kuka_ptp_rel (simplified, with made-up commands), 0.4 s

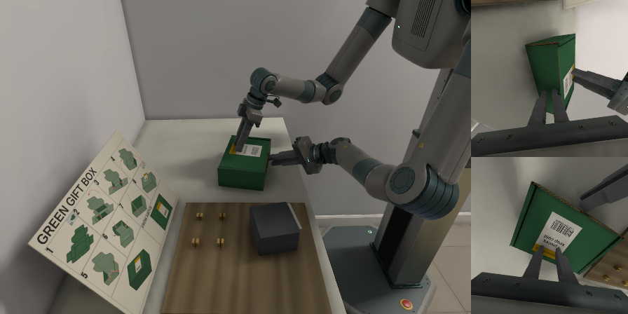R joints 22 2 -31 95 5 -95 24, 621 -54 95, 34 4 -94, -14 99 -1, 30. L joints 30 32 -93 107 -37 -48 6, 491 -10 57, 72 -51 -46, 48 -10 87, 14. Torso joints 928. Base. Camera 635 897 689, 0 -83 -56, -100 1 -1

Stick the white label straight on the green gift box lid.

R: PTP_REL {A1 -5.54, A2 0.97, A3 -2.46, A4 7.21, A5 -4.31, A6 1.59, A7 2.23}
L: PTP_REL {A1 0.03, A2 -0.01, A3 0.01, A4 -0.06, A5 0.06, A6 0.05, A7 0.01}
L: GRIP(14.0)
